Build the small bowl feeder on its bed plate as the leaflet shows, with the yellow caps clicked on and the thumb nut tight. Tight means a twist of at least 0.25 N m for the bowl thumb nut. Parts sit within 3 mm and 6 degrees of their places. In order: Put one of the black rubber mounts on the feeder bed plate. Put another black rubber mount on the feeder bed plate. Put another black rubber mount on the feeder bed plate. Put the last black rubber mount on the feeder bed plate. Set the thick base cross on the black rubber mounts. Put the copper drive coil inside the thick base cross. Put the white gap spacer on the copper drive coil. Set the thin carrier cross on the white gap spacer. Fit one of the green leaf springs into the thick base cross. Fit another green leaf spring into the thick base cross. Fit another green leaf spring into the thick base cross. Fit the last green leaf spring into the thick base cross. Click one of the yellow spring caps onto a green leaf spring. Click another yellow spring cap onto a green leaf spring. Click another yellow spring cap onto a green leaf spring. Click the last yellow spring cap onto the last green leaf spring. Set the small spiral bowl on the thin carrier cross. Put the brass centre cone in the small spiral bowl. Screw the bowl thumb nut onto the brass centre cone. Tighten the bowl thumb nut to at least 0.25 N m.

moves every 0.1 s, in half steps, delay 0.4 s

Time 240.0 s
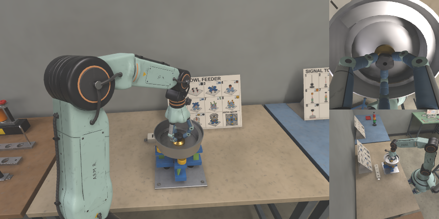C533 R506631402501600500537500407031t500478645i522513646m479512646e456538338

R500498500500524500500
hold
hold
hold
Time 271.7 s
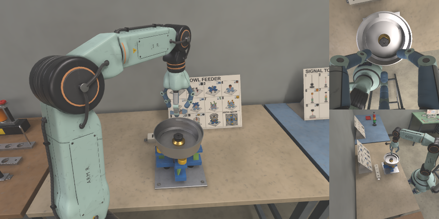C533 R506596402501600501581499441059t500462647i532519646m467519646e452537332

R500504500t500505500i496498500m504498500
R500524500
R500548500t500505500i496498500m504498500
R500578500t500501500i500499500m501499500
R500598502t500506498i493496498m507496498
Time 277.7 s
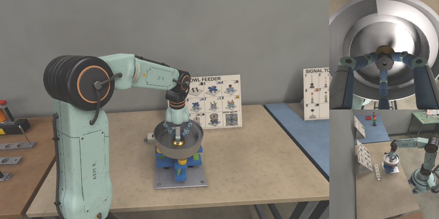C533 R506632402501600500586499448033t500477646i521513646m477512646e456538337

Ri487493494
Ri485494494m512491494
hold
hold
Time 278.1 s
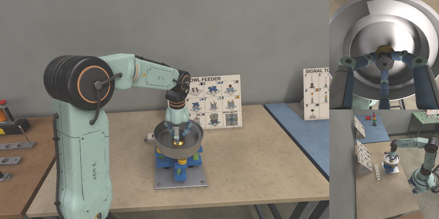C533 R506632402501600500577499436033t500477646i523511646m479514646e456538338

R500498500500502500500i484495494m511491494
R500498500500506500500
hold
Ri484496494m510490494
hold
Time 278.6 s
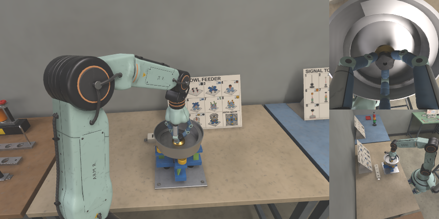C533 R506632402501600500574499432033t500477646i524511646m480515646e456538338

hold
Rt500505498i491498497m505495497
Rt500499500i500499500m501500500
Rt500498500i502501500m498501500
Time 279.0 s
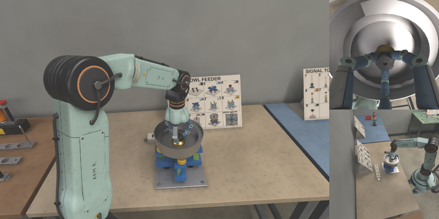C533 R506632402501600500572499431033t500477646i524511646m479514646e456538337

Rt500496500i503502500m497502500
Rt500494500i504503500m495502500
Ri502503500m496501500
Rm497500500
hold
Ri499501500m499499500
hold
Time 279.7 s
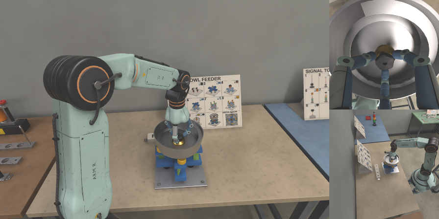C533 R506632402501600500572499430042t500472646i527513647m476516646e456538337

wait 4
R500502500
hold
hold
hold
R500480500t500493500i506503500m494503500
R500458500
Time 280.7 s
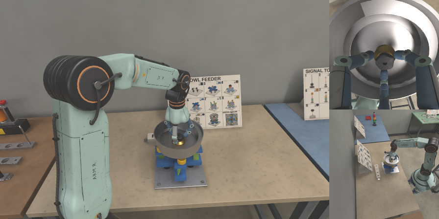C533 R506632402501600500572499430046t500469646i527516647m473516646e456538337

R500436500
R500422500
R500412500
R500408500
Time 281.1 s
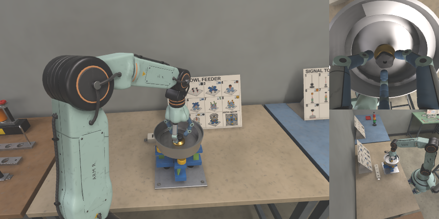C533 R506629402501600500572499430053t500465646i530517647m470517646e456538337

R500412500
R500420500
R500438500
R500460500
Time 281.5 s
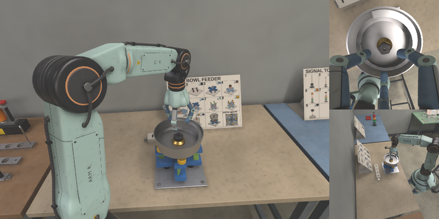C533 R506612402501600500572499430059t500462646i533519647m467519646e453537334

R500480500
hold
hold
hold
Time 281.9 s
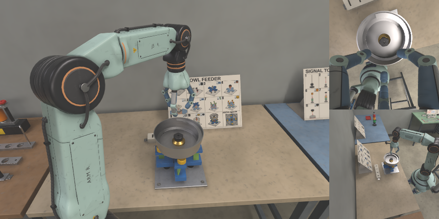C533 R506596402501600500572499430060t500462646i533519647m467519646e453537333

hold
hold
hold
hold
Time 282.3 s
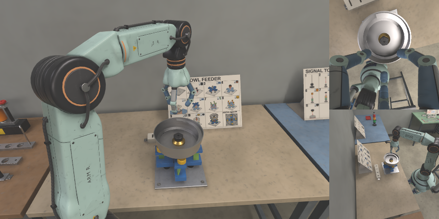C533 R506595402501600500572499430060t500462646i533519647m467519646e453537333

hold
hold
hold
hold
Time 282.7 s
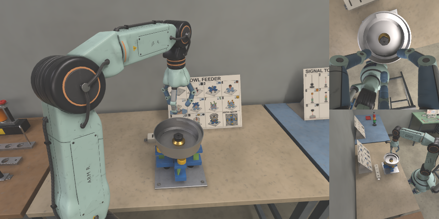C533 R506595402501600500572499430060t500462646i533519647m467519646e453537333

hold
hold
hold
hold
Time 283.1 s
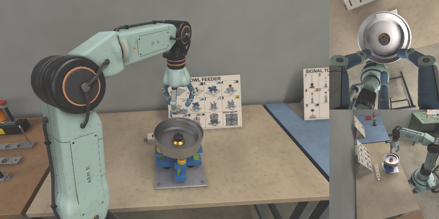C533 R506595402501600500572499430060t500462646i533519647m467519646e453537333

done
